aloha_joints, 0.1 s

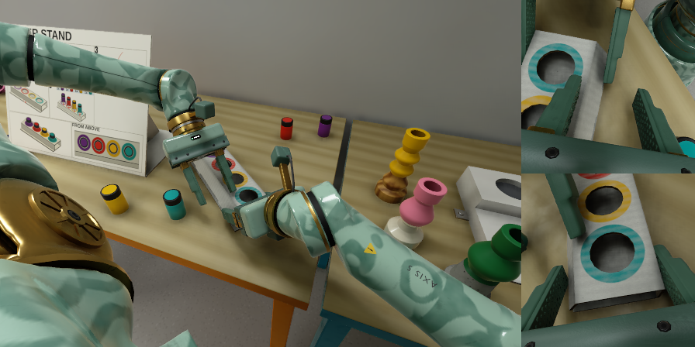R joints 84 -16 -85 85 -142 56 9, 396 323 24, 8 79 -61, 98 -16 -8, 82. L joints 37 110 -42 115 -54 82 -131, 355 367 54, -10 -71 -70, -99 15 -1, 51. Torso joints 174. Base. Head 49 41. Camera 200 64 393, 50 56 -66, 75 -66 0
[0.654, 1.916, -0.735, 2.006, -0.950, 1.434, -2.281, 0.47, 1.466, -0.278, -1.484, 1.482, -2.486, 0.982, 0.154, 0.75, 0.174, 0.000, 0.000, 0.000, 0.850, 0.721]

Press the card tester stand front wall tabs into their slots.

[0.653, 1.916, -0.731, 2.006, -0.952, 1.438, -2.279, 0.47, 1.466, -0.277, -1.483, 1.477, -2.479, 0.978, 0.147, 0.71, 0.174, 0.000, 0.000, 0.000, 0.850, 0.721]
